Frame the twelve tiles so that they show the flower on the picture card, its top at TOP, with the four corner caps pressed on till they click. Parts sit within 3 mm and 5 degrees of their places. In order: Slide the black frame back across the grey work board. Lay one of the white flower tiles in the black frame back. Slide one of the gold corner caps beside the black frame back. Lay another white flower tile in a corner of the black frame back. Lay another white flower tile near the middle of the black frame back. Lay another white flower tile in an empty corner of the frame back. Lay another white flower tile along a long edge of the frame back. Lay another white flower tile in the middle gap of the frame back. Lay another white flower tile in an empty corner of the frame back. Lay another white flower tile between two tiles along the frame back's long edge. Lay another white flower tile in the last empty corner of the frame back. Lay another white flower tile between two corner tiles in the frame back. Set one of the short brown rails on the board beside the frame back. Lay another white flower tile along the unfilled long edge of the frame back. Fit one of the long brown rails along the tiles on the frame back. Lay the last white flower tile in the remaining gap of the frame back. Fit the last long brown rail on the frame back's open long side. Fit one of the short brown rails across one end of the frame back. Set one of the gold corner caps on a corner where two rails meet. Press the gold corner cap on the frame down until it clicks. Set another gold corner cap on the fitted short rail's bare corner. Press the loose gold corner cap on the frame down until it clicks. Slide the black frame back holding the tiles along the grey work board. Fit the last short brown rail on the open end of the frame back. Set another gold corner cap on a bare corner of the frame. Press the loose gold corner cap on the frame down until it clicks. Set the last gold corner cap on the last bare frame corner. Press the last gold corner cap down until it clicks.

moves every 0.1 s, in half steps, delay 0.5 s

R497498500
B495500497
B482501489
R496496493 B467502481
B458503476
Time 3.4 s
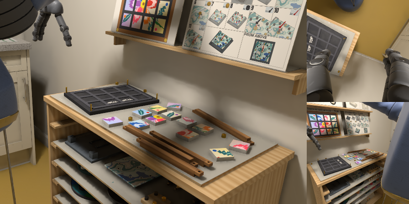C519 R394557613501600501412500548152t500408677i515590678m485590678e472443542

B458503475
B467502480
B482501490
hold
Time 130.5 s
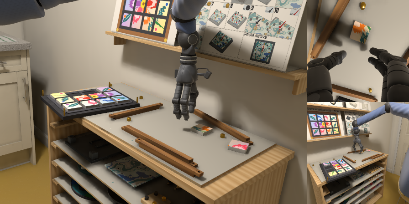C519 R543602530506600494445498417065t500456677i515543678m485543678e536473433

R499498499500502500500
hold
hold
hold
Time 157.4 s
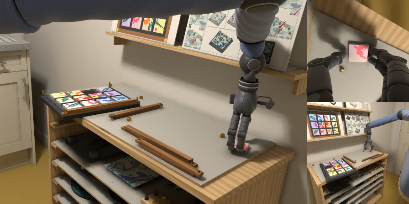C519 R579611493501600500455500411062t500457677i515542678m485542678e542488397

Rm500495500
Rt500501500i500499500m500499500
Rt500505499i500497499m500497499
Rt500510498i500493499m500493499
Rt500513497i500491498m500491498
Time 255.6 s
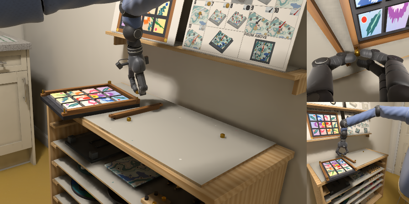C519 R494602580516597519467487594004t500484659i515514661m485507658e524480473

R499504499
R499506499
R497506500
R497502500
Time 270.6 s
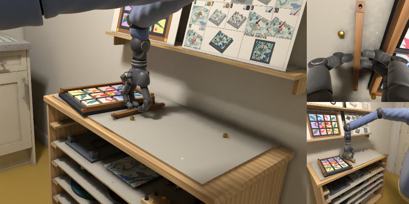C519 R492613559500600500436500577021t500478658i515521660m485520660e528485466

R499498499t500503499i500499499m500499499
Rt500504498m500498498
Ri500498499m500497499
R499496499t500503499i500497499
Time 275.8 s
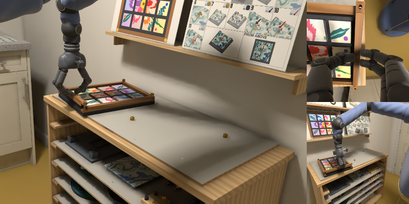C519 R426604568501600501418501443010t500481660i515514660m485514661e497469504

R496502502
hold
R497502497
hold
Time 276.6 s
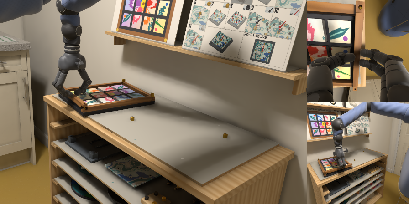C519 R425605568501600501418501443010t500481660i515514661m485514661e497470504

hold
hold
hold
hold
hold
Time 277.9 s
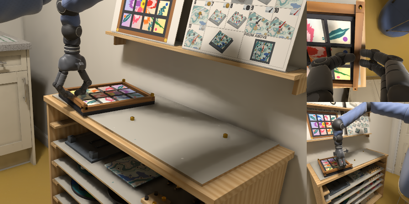C519 R426606568501600501418501443010t500482659i515514661m485514661e497470504

R497502497
R501500496
R500502497499500499500
R499506499
R499506499497500497500
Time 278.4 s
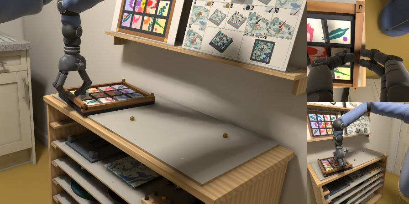C519 R425606568500600502418501443010t500482659i515514661m485514661e499471503

R497506500
R497506500
hold
R499506499497500500500
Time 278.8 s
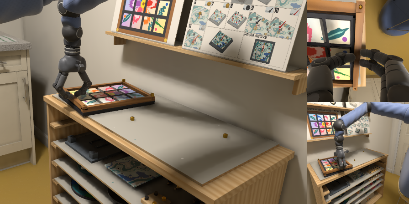C519 R426607568500600503418501443010t500482659i515514661m485514661e499472503

hold
hold
R497504497
R498502496
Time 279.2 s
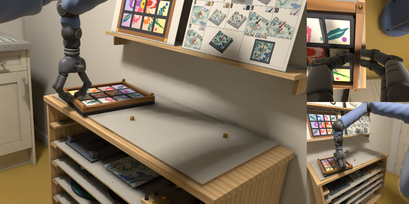C519 R426608568501600502418502443010t500482659i515515661m485515661e498472504

R498500496
hold
R496500499
R493500502
hold
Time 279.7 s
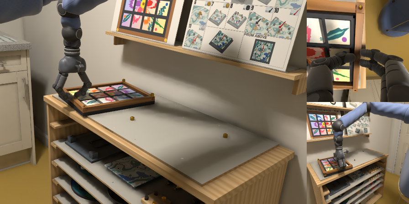C519 R426608568500600501418501443010t500482659i515515661m485515661e498472504

R496500502
R499500499
R501502499e499500501
hold
hold
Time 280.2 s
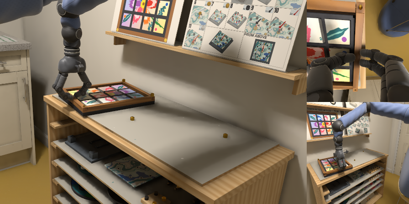C519 R425608568500600501418501443010t500482659i515515661m485515661e498472505

hold
Rt500506497i500495498m500496498
Rt500499500i500499500m500499500
Rt500498500i500502500m500502500
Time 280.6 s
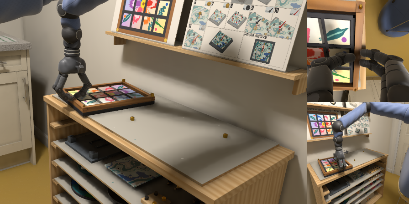C519 R426609568501600500418501443010t500482659i515515661m485515661e497472505

Rt500497500i500503500m500503500
Rt500496500i500505500m500505500
Ri500506500m500506500
Ri500504499m500504499
hold
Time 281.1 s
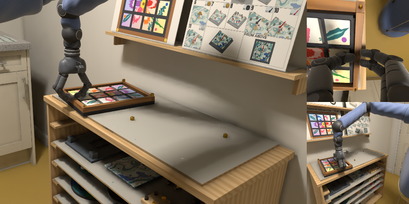C519 R426609568501600500418501443011t500482659i515515661m485515661e497472505

hold
hold
hold
hold
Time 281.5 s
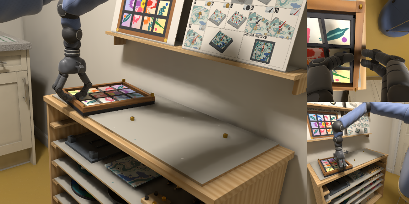C519 R426609568500600501418501443020t500478659i515520661m485520661e497472505

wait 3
R499496499501502499500
R511478494501506499500
R528462488500510500500t500501500
R560470474501522499500
R590490464501534499500e562500429
R608500459503538500500e568506416
R612502457504540498500e571512410
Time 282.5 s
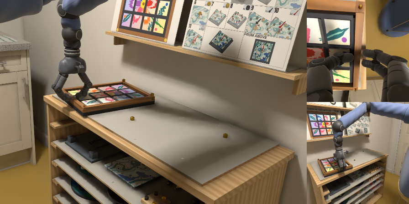C519 R426608567501600501417501444021t500477659i515521660m485521660e498471503

R612502457504542498500e567516409
R613502456503542497500e560514408
R613502456503542497500e555516406
R613502456504542498500e551520405
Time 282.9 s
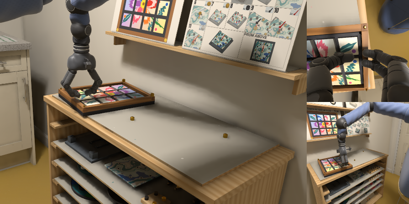C519 R442604561502600502408502461020t500478659i515521660m485521660e511469488

R613502456504542498500e548520402
R613502456504542498500e541520404
R615502457506542500500e536520404
R613502459506542500500e531522409
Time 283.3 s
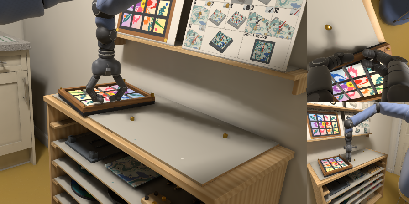C519 R468605552503600505400503492020t500478659i515521660m485521660e525472467

R615500457506542500500e526522412
R613502456506540500500e522526416
R613502456506540500500e518524420
R615500457506542500500e515524423
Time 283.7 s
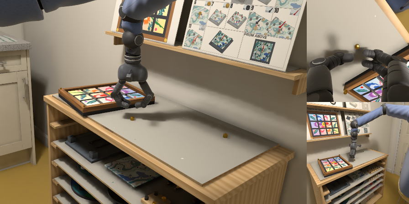C519 R495606542505600507403503525020t500478659i515521660m485521660e534476445

R613500456506542500500e512526426
R613502456506542500500e509526432
R615502457507542501500e507526440
R612500457507540501500e504522449
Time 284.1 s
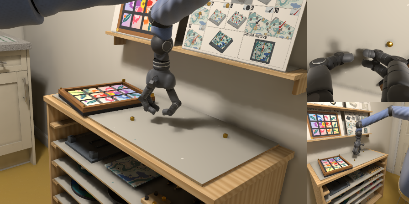C519 R521607532506599510416500554020t500478659i515521660m485521660e539480425

R604500460506538500500e503522459
R592500463506534500500e502518466
R569502474503524500500e502518480
R543502483503516500500e501512490
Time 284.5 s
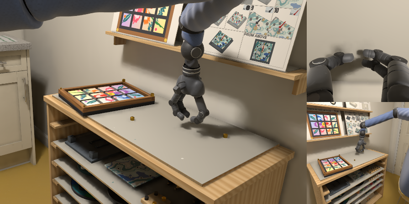C519 R547608523508599512438495578020t500478659i515521660m485521660e541485409

R520500494501508499500e501510499
R504496498501504499500e501508501
hold
hold
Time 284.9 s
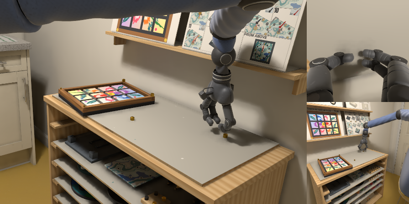C519 R570609514509599514462491592020t500478659i515521660m485521660e542489401

hold
hold
hold
hold
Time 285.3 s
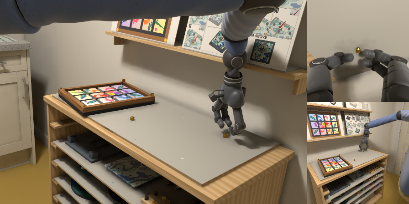C519 R574610513510598514468489594020t500478659i515521660m485521660e542489400

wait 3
R497508503499498499500e503520508
R500520506e505534510
R502526504
R500522503
R497514503501500499500
R497506503
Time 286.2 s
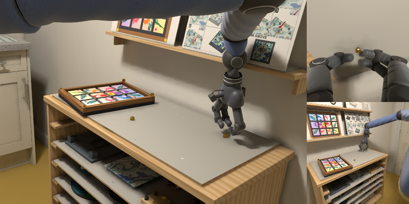C519 R574610513510598514467490594020t500478659i515521660m485521660e542491401

R499500501
hold
hold
Rt500505500i500495500m500495500
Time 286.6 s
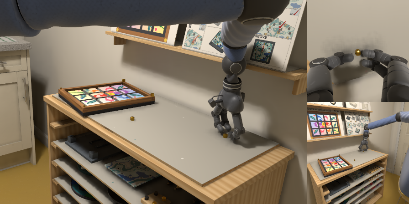C519 R575616514510599514467490594020t500478659i515521660m485521660e543495402

hold
Ri500495500m500495500
Rt500503500i500495500m500495500
Rt500503500i500495500m500495500
Rt500498500i500501500m500495500
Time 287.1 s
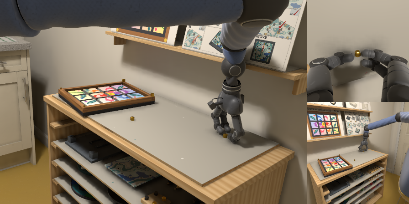C519 R575617514511598514467490594019t500479659i515520660m485520660e543495402

Ri500501500m500495500
Ri500501499m500495500
Rt500501499i500499499m500500499
Rt500504499i500497499m500500499
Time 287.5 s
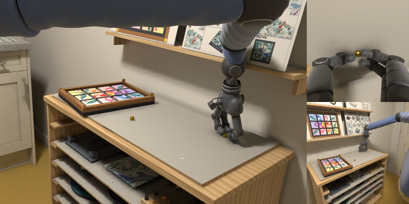C519 R575617514511598514467490594009t500483659i515515661m485514660e543495402

Rt500505498i500496499m500499499
hold
Ri500496498
hold
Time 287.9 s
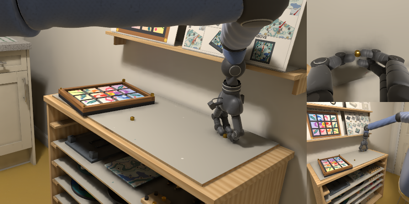C519 R575617514511598514467490594009t500482659i515516660m485509660e543495402

Rt500503499
Ri500496499
hold
hold
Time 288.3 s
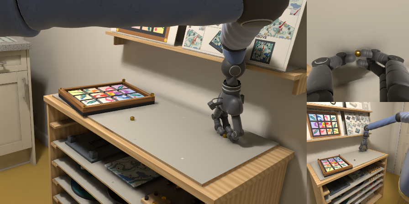C519 R575617514511598514467490594006t500484658i515515660m485508659e543495402

R483472498
R465448500
R431450509
R399470520e499488513
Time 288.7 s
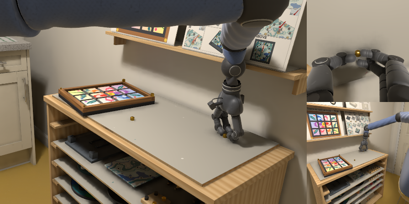C519 R575617514511598514467490594005t500484658i515515660m485508659e543495402

R382482529e499486530
R376488532e500488538
R375490530e500496544
R372490530e499494551
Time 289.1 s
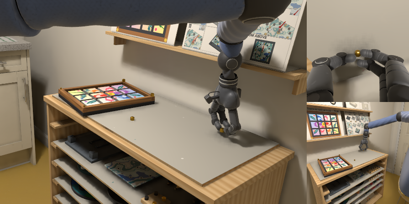C519 R567609515511598515467490594005t500484659i515515660m485508659e542493400

R373490529e497492555
R373490529e496494562
R373490529e493488568
R374488532
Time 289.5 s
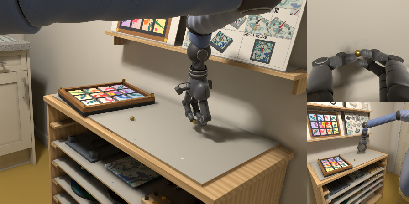C519 R540607522512598515467490594005t500484659i515515660m485508659e542489407

R375488530
R375490530e483488588
R375490530e476486595
R373490529499500501500e472488600
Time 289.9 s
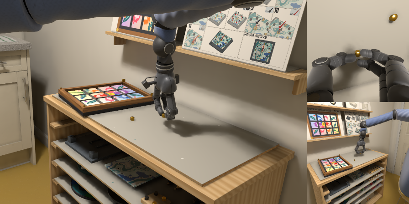C519 R513605528512598515467490594005t500484659i515515660m485508659e541486422

R373490529e466490603
R376488529e460490603
R376490529e455492603
R385490529e452492598
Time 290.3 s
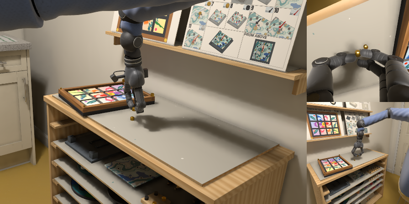C519 R486603535512598515467490594005t500484659i515515660m485508659e536483443

R411492521e455476573
R445494511e463460545
R470496505e481474520
R486496503e496494504
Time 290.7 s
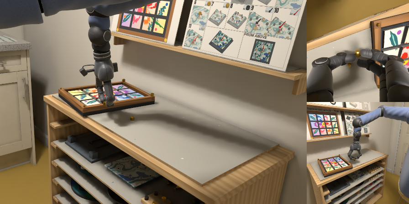C519 R458601542512598515467490594005t500484659i515515660m485508659e526479468

R493498502
R497496500499500501500
R497496500
hold
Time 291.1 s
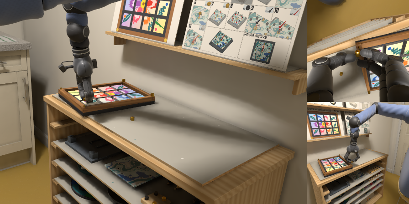C519 R444600545512598515467490594005t500484659i515515660m485508659e517472481

hold
hold
hold
hold
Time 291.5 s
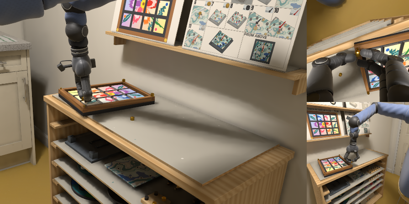C519 R444600546510598514467490594005t500484659i515515660m485508659e517472481

hold
R499498499
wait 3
R499508501
R502516504
R503518503
R501514501t500504499i500495498m500499500
R499508501
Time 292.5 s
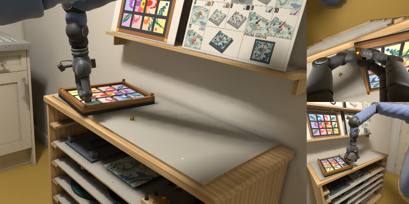C519 R444601546510598514467490594005t500484659i515515660m485508659e517472481

R497506500
R497506500
R497506500
R497506500
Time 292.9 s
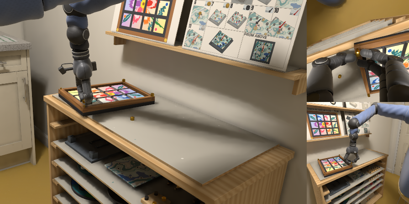C519 R445604546510598514467490594005t500484659i515515660m485508659e517476482

R496508499
hold
hold
R500500500
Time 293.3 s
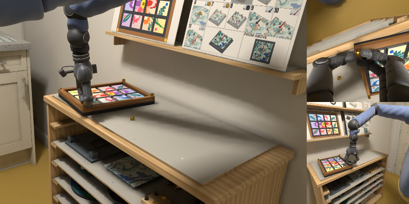C519 R445606546510598514467490594004t500485659i515515660m485507659e517477482

hold
Rt500502499i500496499
Rt500501500i500499500
Rt500499500i500501500m500501500
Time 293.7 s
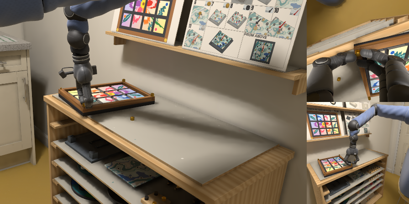C519 R444607546510599514467490594004t500485659i515515660m485507659e517478483

Rt500497500i500502500m500503500
Rt500496500i500503500m500504500
Rt500495500i500504500m500505500
Ri500505500m500509501
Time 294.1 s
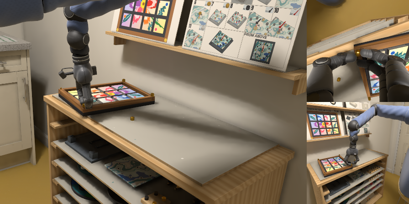C519 R444607546510598514467490594004t500485659i515515660m485507659e517478483

Ri500503500m500508501
Ri500500499m500507501
hold
hold
